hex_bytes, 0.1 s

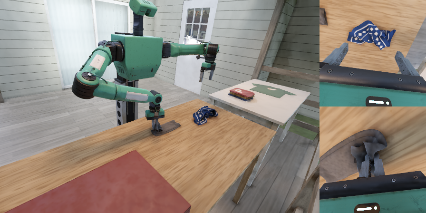R 10 562 848, 7 100 2, -95 8 -31, 8. L 358 300 1115, -1 100 0, 76 0 65, 110. Base. Camera 1391, 3 44 90, 100 -7 0

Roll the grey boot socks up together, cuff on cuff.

7F57BC7937458007BAF59800800800800800800000800800800
